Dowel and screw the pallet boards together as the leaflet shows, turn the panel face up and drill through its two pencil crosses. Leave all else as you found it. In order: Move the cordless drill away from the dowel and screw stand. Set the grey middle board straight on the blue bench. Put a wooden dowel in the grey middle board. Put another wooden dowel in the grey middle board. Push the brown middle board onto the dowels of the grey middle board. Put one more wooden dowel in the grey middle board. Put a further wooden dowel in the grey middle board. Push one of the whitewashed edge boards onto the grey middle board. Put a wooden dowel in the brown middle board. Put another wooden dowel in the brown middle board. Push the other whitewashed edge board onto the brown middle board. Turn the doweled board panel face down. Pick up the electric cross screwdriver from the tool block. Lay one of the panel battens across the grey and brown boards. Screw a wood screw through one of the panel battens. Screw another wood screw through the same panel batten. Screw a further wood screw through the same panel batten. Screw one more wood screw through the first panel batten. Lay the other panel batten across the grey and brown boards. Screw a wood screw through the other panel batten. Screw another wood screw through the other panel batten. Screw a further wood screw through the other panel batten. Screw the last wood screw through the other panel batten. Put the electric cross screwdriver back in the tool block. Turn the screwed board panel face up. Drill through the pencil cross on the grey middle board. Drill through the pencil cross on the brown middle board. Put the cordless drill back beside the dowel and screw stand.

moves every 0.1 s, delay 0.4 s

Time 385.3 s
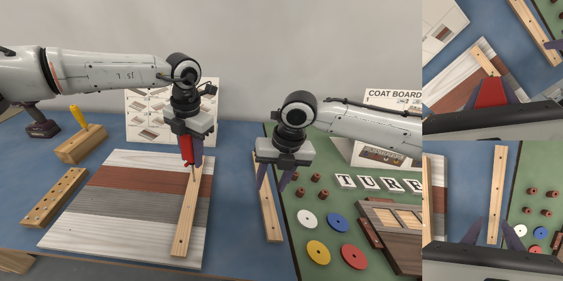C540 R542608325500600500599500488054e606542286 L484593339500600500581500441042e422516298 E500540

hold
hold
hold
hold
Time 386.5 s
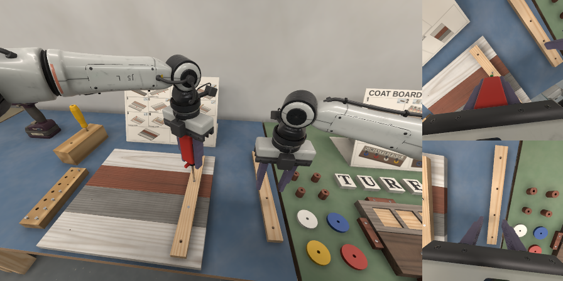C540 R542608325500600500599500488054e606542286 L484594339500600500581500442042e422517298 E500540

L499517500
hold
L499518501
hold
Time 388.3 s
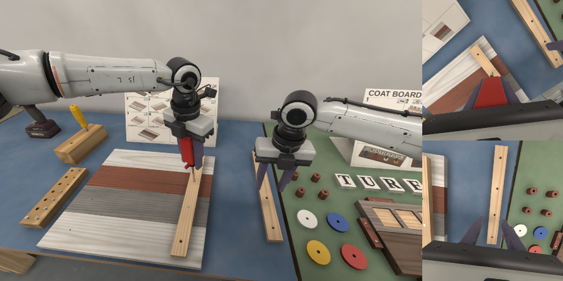C540 R542607325500600500599500488054e606542286 L484595339500600500582500443042e422517298 E500540

L499518500
hold
R500502502
hold
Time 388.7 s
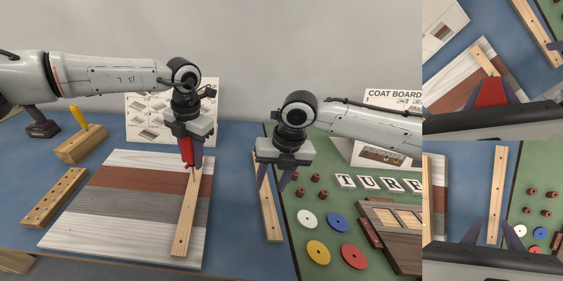C540 R542607325500600501599500489054e606542286 L484595339500600500582500443042e422517298 E500540

hold
L499511500
L498504500
L493493500
L485482499
L468480498
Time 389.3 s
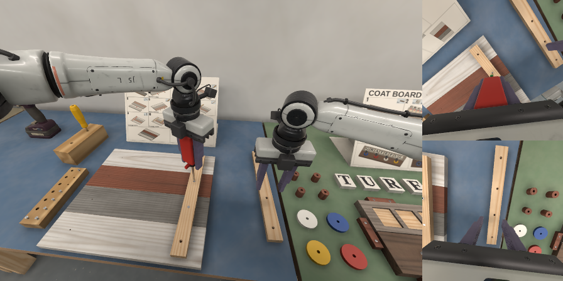C540 R542608325500600501599500489054e606542286 L484595339500600501582500443042e422517298 E500540

L457485496
L449492496
L447495496
L448497496499501500500
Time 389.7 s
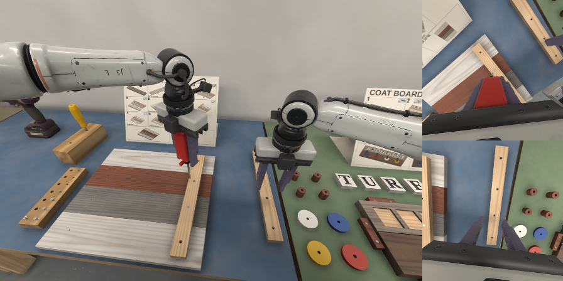C540 R542608325500600500599500489054e606542285 L480592338500600500581500441042e418515296 E500540

L448498496e467500478
L448498496
L448497496500500501500
L448498496
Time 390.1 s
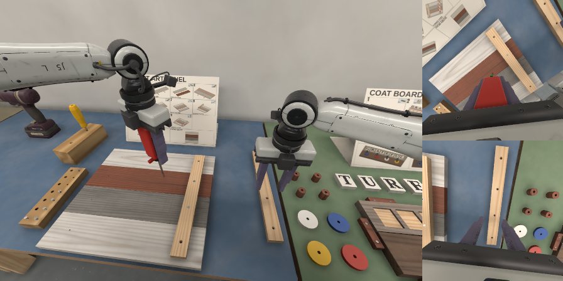C540 R542608325500600500599500489054e606542285 L456587336501600501580500441042e401514289 E500540

L448498497
L448498496
L448498496
L447499496500501501500
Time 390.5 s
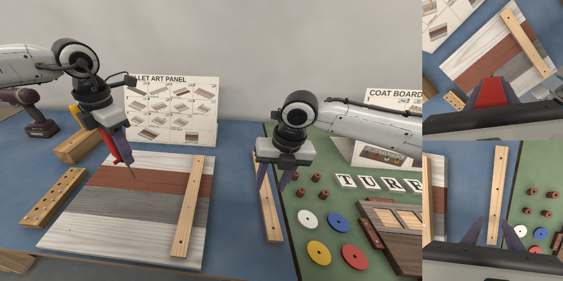C540 R542608325500600500599500489054e606542285 L436587335501600500580500440042e386515278 E500540

L448499496e486504480
L450499496e489503483
L452500497e491505486
L456504497e493505489
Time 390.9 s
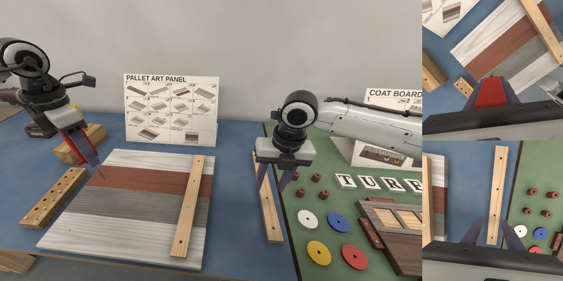C540 R542608325500600500599500489054e606542285 L410586333500600500580500440042e376519268 E500540

L461507497
L466509498
L471511498
L481510499
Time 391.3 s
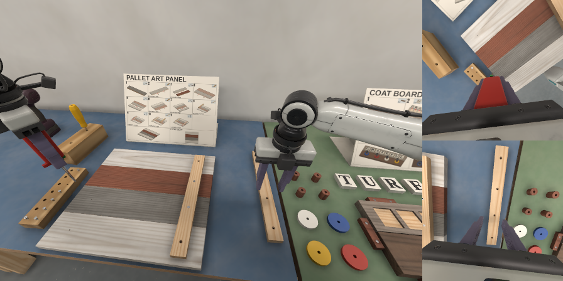C540 R542608325500600500599500489054e606542285 L388586332500600500579500439042e370522259 E500540

L491508499
L497504499
L499501500
hold
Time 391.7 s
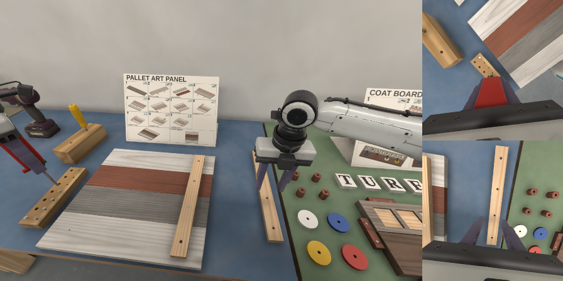C540 R542607325500600500599500489054e606542285 L374591331500600500579500439042e368524256 E500540

hold
hold
L506499497500499500500
L510500495500498500500
L507502496
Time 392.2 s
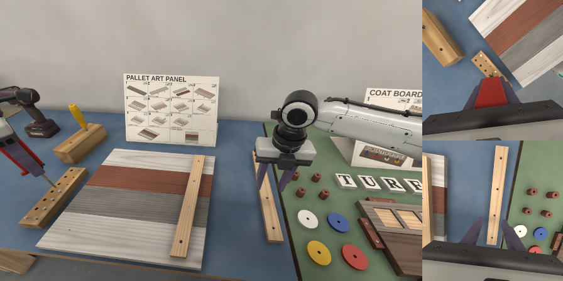C540 R542607325500600500599500489054e606542285 L372593331500600500579500439042e368525255 E500540

L502503499
L500505500499500499500
L500504500
L500504499
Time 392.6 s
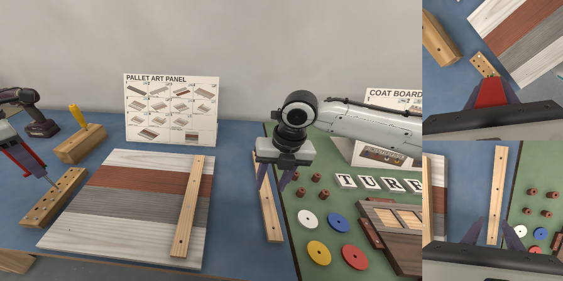C540 R542607325500600500599500489054e606542285 L375593329499600500580501441042e367526255 E500540

hold
L500504499
hold
hold
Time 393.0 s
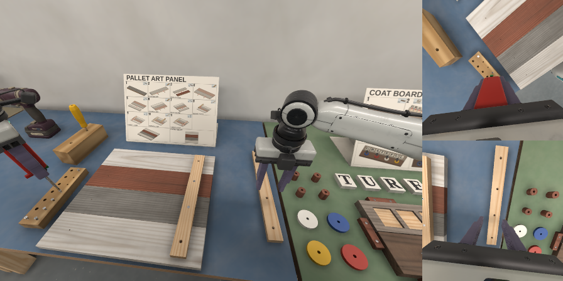C540 R542608325500600500599500489054e606542285 L375594330500600500580500441042e367526255 E500540

hold
hold
hold
L500495499
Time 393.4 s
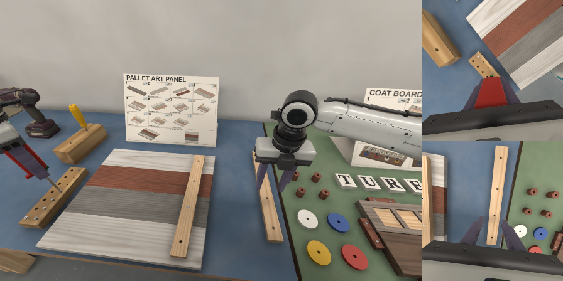C540 R542608325500600500599500489054e606542285 L375595329500600500580500441042e367526255 E500540

L500488499
L503477502
L508471503
L521473507
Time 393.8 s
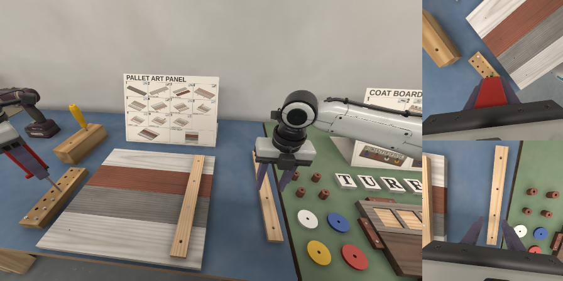C540 R542608325500600500599500489054e606542285 L375595329500600500580500441042e367526255 E500540

L535479511
L543486513e512488518
L546490514e515487521
L548494515e517488522
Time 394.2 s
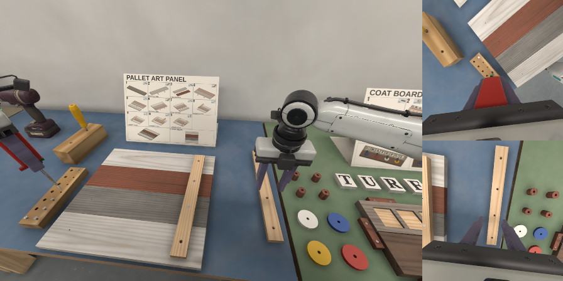C540 R542607325500600500599500489054e606542285 L377585330500600500581500441042e368524255 E500540

L549497516
L548499515
L548500515
L548499515
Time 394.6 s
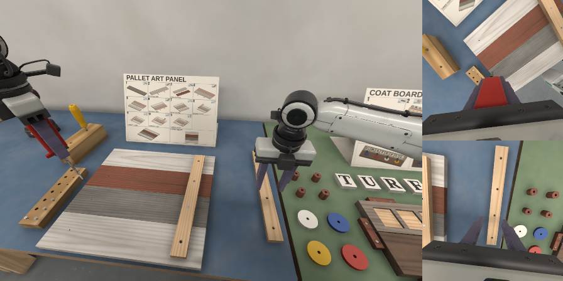C540 R542608325500600500599500489054e606542285 L396580336500600499580500441042e373519264 E500540

L548499515
L549499515
L548499516
L548499516e535495521
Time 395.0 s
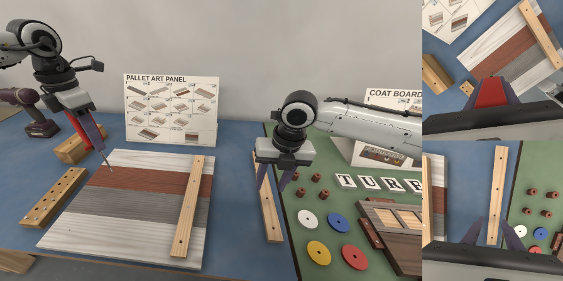C540 R542608325500600500599500489054e606542285 L418580343500600499580500441042e383516275 E500540

L548498515e537495519
L548498515
L548499515
L547500514
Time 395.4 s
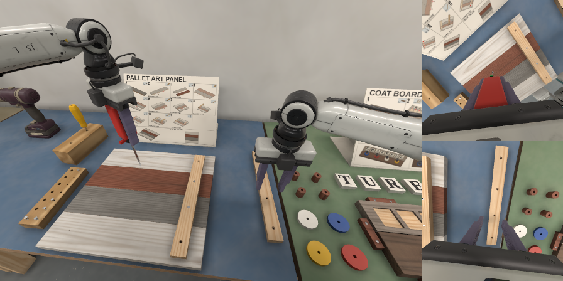C540 R542608325500600500599500489054e606542285 L440580350500600499580499441042e396515286 E500540

L544501514
L539503513
L535504512
L533505511
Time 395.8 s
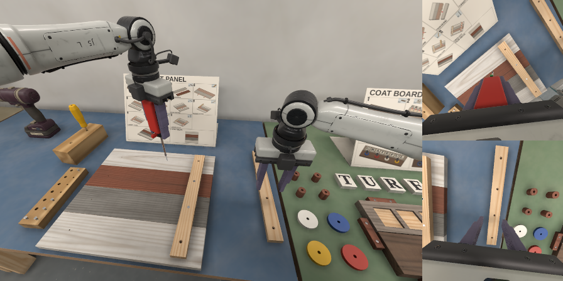C540 R542608325500600500599500489054e606542285 L461580356500600499580499441042e415514295 E500540

L530505509
L518504505
hold
hold
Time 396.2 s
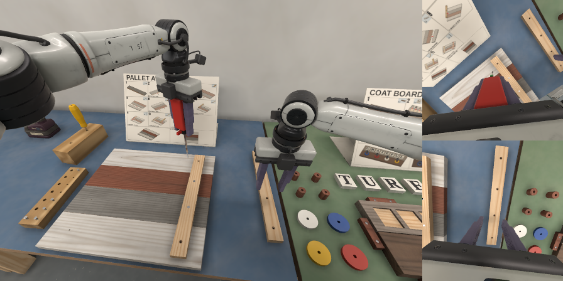C540 R542608325500600500599500489054e606542285 L478582362500600499581499441042e435517299 E500540

hold
hold
hold
hold
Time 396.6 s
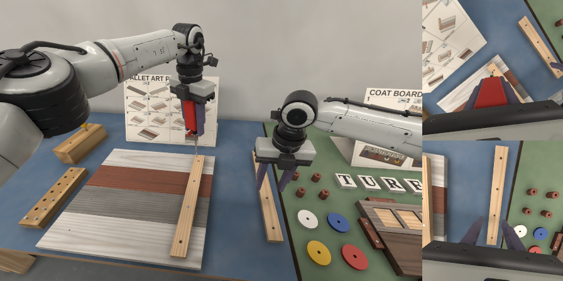C540 R542608325500600500599500489054e606542285 L485583363500600499580500441042e446520300 E500540

L504505497501500500500
L507511495
L505513496
L501512498500499500500
L499510500
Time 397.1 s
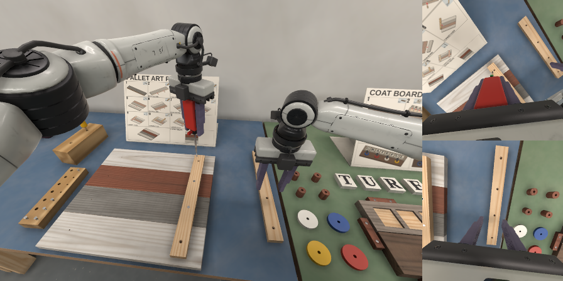C540 R542608325500600500599500489054e606542285 L484583363500600500580500441042e445520300 E500540

L500509500
L500507500
L500504500
L500503500
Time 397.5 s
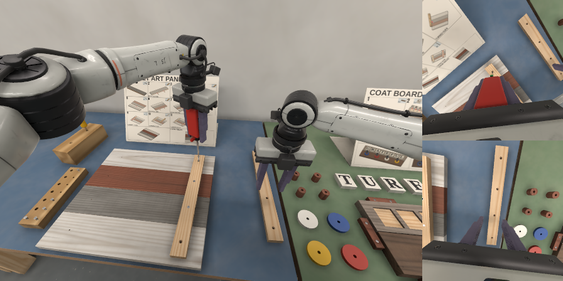C540 R542608325500600500599500489054e606542285 L486590362500600500581500441042e443522300 E500540

L501505500
hold
L501505500
hold
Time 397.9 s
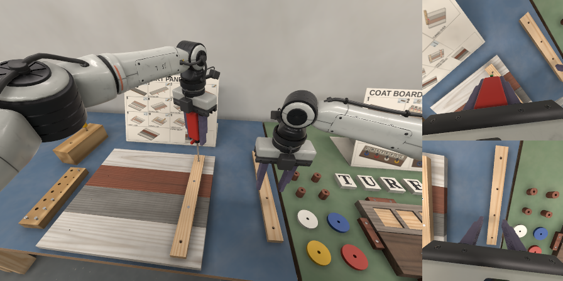C540 R542608325500600500599500489054e606542285 L486592362500600501581500441042e443523301 E500540

L500505500
hold
L500505500
hold
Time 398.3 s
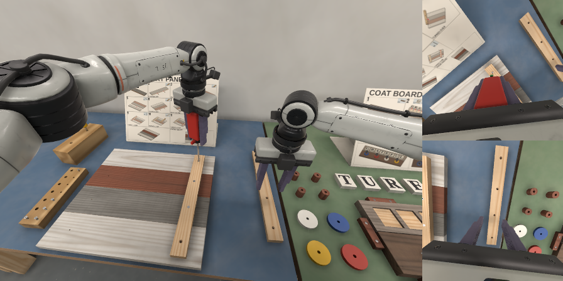C540 R542608325500600501599500489054e606542285 L487592362500600501581500441042e443524301 E500540

hold
hold
hold
hold
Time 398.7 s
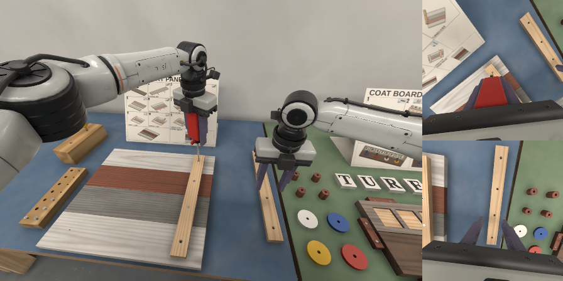C540 R542608325500600500599500489054e606542285 L486592362500600501581500441042e443524301 E500540

hold
hold
hold
hold
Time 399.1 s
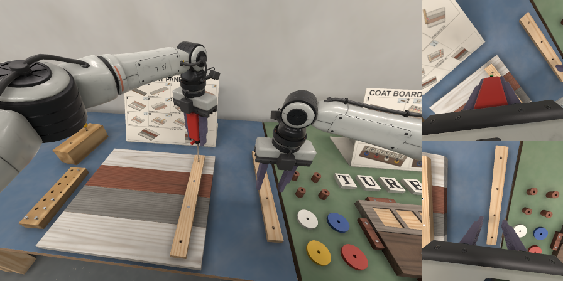C540 R542608325500600501599500489054e606542285 L486592362500600501581500442042e443524301 E500540

hold
hold
hold
L500506500
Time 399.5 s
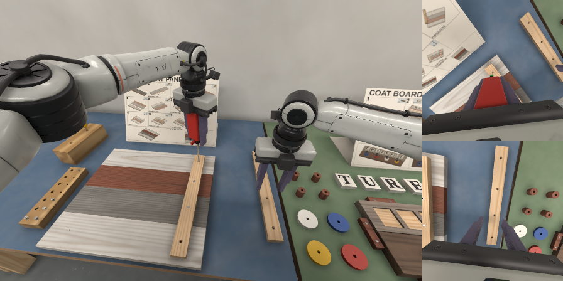C540 R542607325500600501599500489054e606542285 L486592362500600501581500442042e443524301 E500540

L500509500
L500512500
L500514501
L500516501
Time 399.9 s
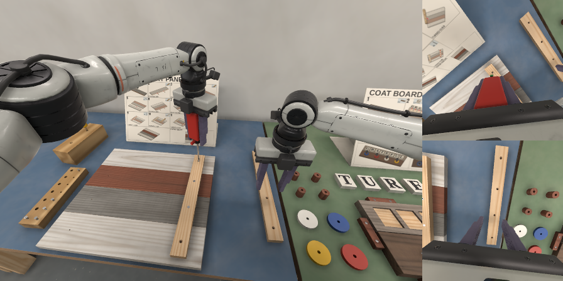C540 R542607325500600501599500489054e606542285 L486592362500600501581500442042e443524301 E500540

L500517501
hold
L500518501
hold
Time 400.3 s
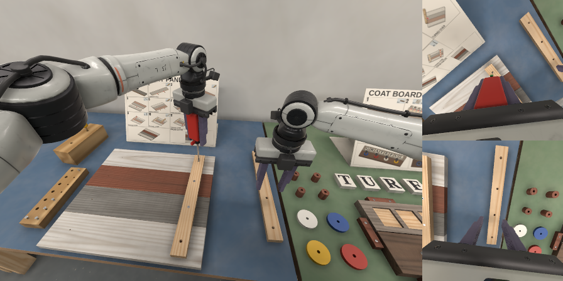C540 R542607325500600501599500489054e606542286 L486593363500600501581500442042e443524301 E500540

L500518501
L500519501
hold
hold
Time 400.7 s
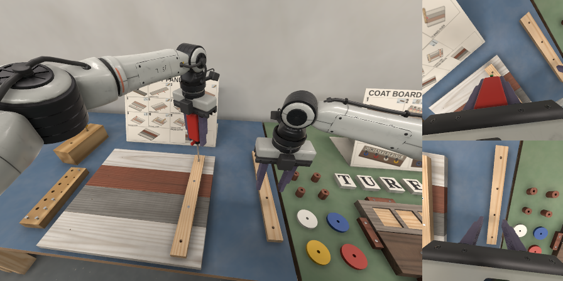C540 R542607325500600501599500489054e606542286 L486593363500600501581500442042e443524301 E500540

L500519501
hold
hold
hold
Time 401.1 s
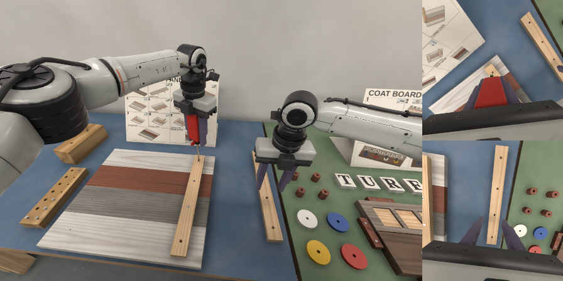C540 R542607325500600501599500489054e606542286 L486593363500600501581500442042e443525302 E500540

hold
L500518501
hold
L500518501
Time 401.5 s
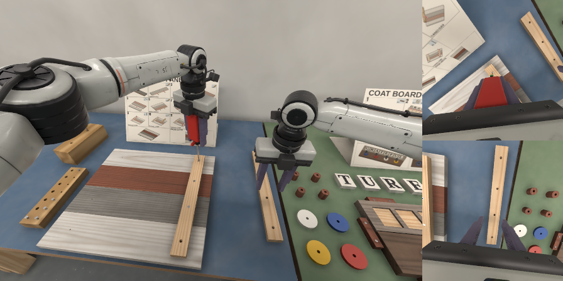C540 R542607325500600501599500489054e606542286 L486594363500600501582500442042e443525302 E500540

hold
L500518501
L500518501
L500518501
